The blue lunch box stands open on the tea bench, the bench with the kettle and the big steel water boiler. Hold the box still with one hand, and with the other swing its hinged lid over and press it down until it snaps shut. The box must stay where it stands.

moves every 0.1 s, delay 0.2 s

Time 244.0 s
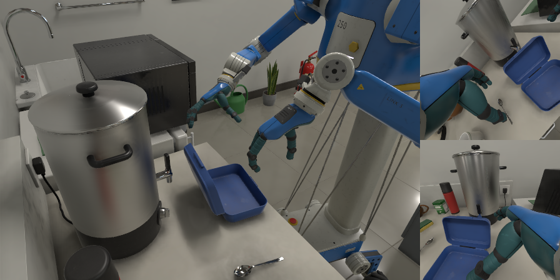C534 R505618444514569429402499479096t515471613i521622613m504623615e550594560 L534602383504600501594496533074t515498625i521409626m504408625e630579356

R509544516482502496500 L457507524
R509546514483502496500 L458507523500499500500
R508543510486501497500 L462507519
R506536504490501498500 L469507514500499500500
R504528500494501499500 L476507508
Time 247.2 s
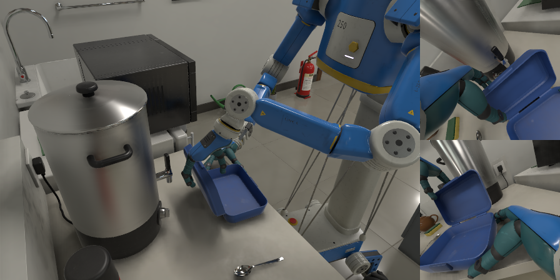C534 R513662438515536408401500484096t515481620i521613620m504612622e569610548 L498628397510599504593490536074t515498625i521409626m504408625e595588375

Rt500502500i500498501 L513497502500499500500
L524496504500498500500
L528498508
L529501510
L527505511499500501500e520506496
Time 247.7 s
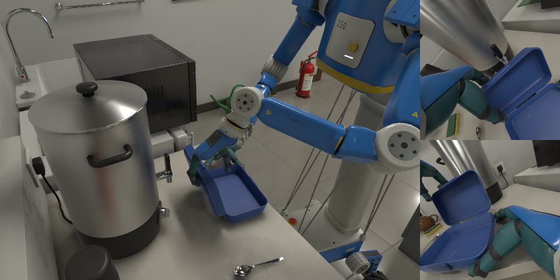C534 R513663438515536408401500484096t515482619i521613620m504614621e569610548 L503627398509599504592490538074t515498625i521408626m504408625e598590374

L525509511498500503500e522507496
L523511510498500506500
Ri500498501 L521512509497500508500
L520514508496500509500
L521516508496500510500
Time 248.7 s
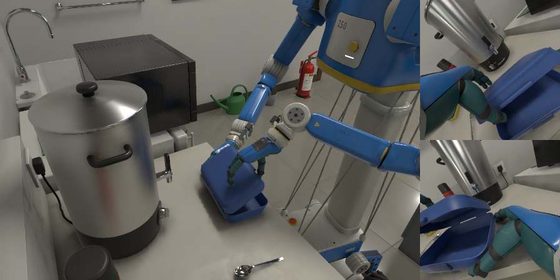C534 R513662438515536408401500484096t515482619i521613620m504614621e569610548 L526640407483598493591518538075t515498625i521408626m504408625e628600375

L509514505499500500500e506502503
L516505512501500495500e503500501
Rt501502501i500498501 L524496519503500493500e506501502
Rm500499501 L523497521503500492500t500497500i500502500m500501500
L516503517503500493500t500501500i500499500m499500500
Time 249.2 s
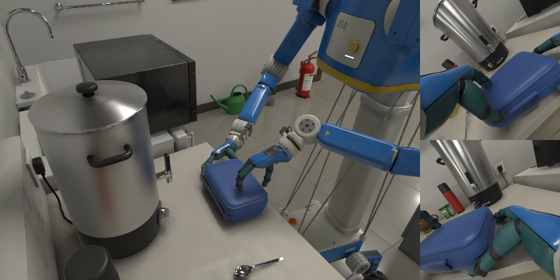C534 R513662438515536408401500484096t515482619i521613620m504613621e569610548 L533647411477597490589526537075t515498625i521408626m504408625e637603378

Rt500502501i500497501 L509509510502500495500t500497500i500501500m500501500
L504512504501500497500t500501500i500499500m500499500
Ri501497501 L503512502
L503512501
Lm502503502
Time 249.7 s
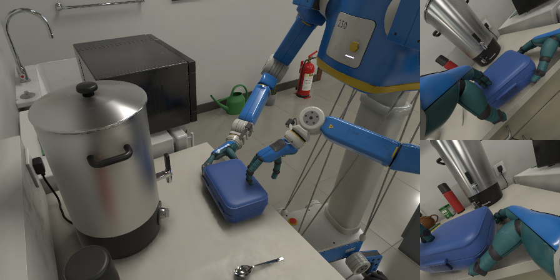C534 R513662438515536408401500484096t515483620i520612620m504612622e569610548 L541648418485599494591517538074t515497625i521408626m503407624e638604381

Ri501496502 Lm502504502
Li500502500
Lm502505503
Ri500497501 L501509500i500502500
Rt500501500i500499500 L501501501i500502500m503506503
R499499501t500499499i500501499m500501499 L501490500
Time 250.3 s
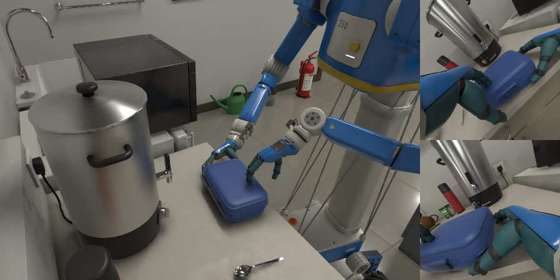C534 R513662438515536408401500484096t515483620i521613620m504612622e569610548 L541648418483598493591518538076t515498625i521408625m503406624e639605381

R499498506t500497498i500503498m500503498 L501475496503501495500i500499500m502507501e491493488
R499495512t500499499i500501499m500501499 L501460491502500495500i500499500m500501499e487489483
R499487519t500497499i500505497m500505497 L502454490502500495500m499498499
R497478525t501489494i500509493m500510493 L501454490502500495500m498497499
R496469527t504488494 L499459494502500495500
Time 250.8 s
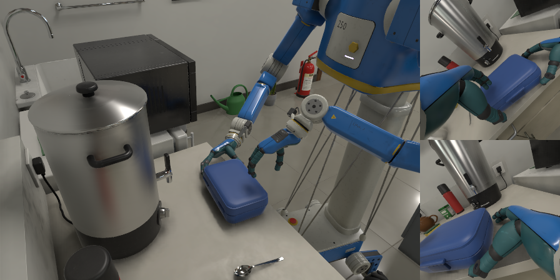C534 R512661441515536408401500484096t515481619i520615619m504614620e569609551 L541636416490599496592511538073t515498625i521408625m506411626e636602377

R497463524t500493495i501505496m500506496 L497466497501500495500m499499499
R498464517t499498497 L497475499
R499470511t498499499 L499484500m500499500
R500483506 L501493500500500500500
R501493501
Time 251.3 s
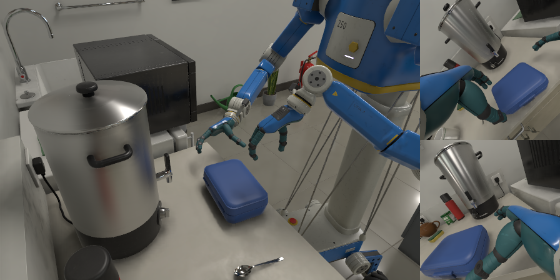C534 R510644453515536408401500484096t516470612i521623612m504624614e570604566 L541618413497600498592504538074t515498625i521408625m504409625e627599373

hold
L500499500
hold
hold
hold
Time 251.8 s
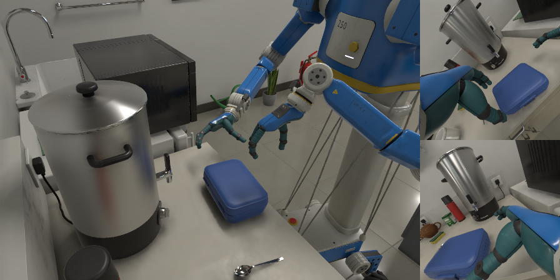C534 R510642454515536408401500484096t515469612i521623612m504624614e570602568 L540618413497600498592504538075t515498625i521408625m504408625e626599373

hold
hold
hold
hold
hold
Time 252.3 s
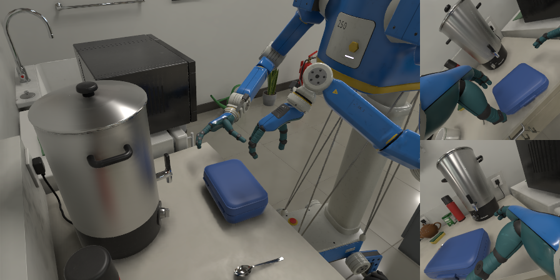C534 R510642454515536408401500484096t515469612i521623612m504624614e570602568 L540618413497600498592504538075t515498625i521408625m504408625e626599373

hold
hold
hold
hold
hold
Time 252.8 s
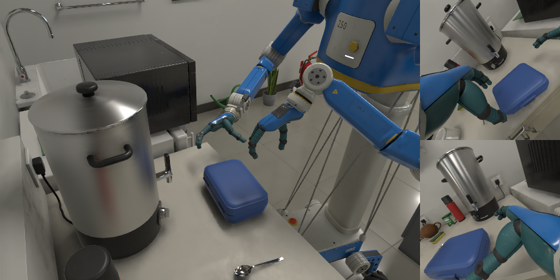C534 R510642454515536408401500484096t515469612i521623612m504624614e570602568 L540618413497600498592504538075t515498625i521408625m504408625e626599373

done
